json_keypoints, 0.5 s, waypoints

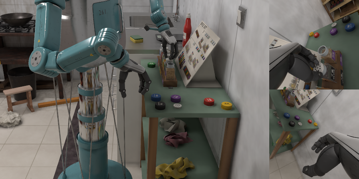R 422 -309 213, 0 0 -100, 50 86 0, 54, tips 15 12 124, 21 81 126, 4 81 125. L 281 334 135, 1 0 -100, -94 34 0, 23, tips 14 -26 125, 22 -63 126, 4 -64 126. Base. Camera 912 -1187 680, -44 80 -41, 87 49 1
{"right": {"points": [422.1, -308.8, 332.6, 403.1, -340.9, 212.7, 440.4, -276.8, 212.5], "thumb": [15.2, 12.1, 124.3], "index": [21.2, 81.0, 125.6], "middle": [4.0, 81.4, 125.3]}, "left": {"points": [280.1, 333.1, 255.2, 260.6, 340.9, 135.1, 300.9, 326.3, 135.2], "thumb": [14.4, -25.9, 125.3], "index": [21.6, -63.3, 125.8], "middle": [4.0, -64.2, 125.6]}, "base": [0.0, 0.0, 0.000]}

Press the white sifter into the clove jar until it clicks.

{"right": {"points": [422.1, -308.6, 332.7, 403.2, -340.6, 212.8, 440.3, -276.8, 212.6], "thumb": [15.2, 12.7, 124.5], "index": [21.1, 81.2, 125.6], "middle": [4.1, 80.9, 125.4]}, "left": {"points": [278.8, 333.2, 268.0, 253.3, 343.5, 148.0, 305.3, 324.6, 148.1], "thumb": [15.3, -21.5, 124.5], "index": [21.4, -78.1, 125.8], "middle": [4.1, -74.0, 125.6]}}
